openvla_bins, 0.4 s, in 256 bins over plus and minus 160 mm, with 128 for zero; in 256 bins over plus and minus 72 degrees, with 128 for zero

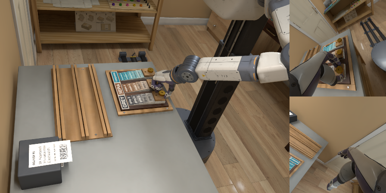R -109 -470 1042, -17 73 67, -94 8 -33, 96, tips 15 -12 123, 21 106 124, 4 106 125, -13 107 122, -28 104 102. L 71 -17 1062, -16 73 66, 62 59 -51, 31, tips 15 -24 125, 24 -70 125, 6 -70 125, -10 -40 66, -22 -39 59. Camera 731, 17 -73 -67

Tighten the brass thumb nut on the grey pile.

128 128 128 128 128 128 255 128 128 128 128 128 128 128 128 128 128 128 128 128 128 128 128 128 129 135 97 99 83 128 128 128 128 128 128 128 128 128 128 128 128 128 128 128
